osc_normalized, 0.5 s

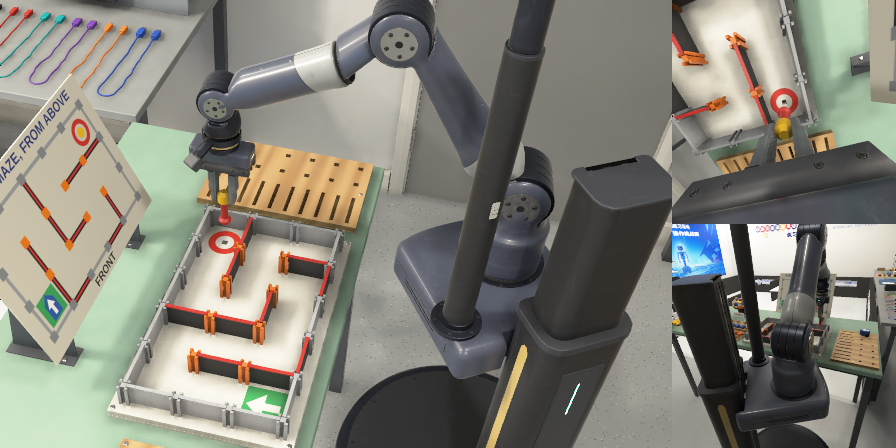R 313 467 125, 0 0 -100, 53 85 0, 23. Base. Camera -841 743 1168, 67 -30 -68, -35 -94 7

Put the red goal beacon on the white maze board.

[-0.003, 0.007, -0.037, 0.000, 0.000, 0.000, 1.00, 0.000, 0.000, 0.000]
